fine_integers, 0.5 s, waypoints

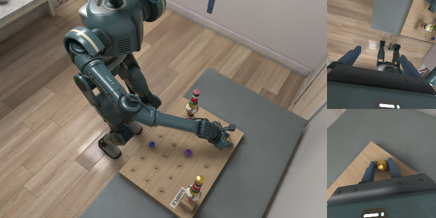R 705 -53 48, 46 54 -70, 76 -65 -1, 37. L 391 214 456, 0 0 -100, 0 -100 0, 110. Base. Camera 741 -745 1118, -28 50 -82, 82 57 7
70465,-5321,4759,-23890,-11040,-9901,3681,39142,21379,45624,31407,17,7,11000,0,0,0

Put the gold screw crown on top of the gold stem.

70450,-5375,4813,-23957,-11091,-9834,0,39116,21363,45638,31407,17,6,11000,-9,3,0
